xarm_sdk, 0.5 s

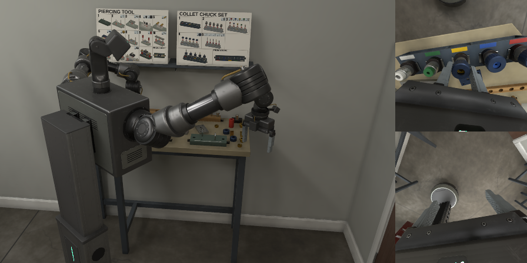R 453 -443 317, 0 0 -100, 0 -100 0, 110. L 494 401 118, 0 0 -100, -28 96 0, 40. Base. Camera -646 -1126 1032, 65 60 -46, 68 -73 1
right.set_servo_cartesian([452.9, -442.6, 316.7, 180.0, 0.0, 0.0])
right.set_gripper_position(850)
left.set_servo_cartesian([494.1, 401.3, 117.9, -179.9, -0.1, -164.0])
left.set_gripper_position(309)
base.move(0.0, 0.0, 0.0)

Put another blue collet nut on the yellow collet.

right.set_servo_cartesian([452.7, -442.8, 316.7, 180.0, 0.0, 0.0])
left.set_servo_cartesian([494.1, 401.4, 111.6, -179.9, 0.0, -176.0])
left.set_gripper_position(0)
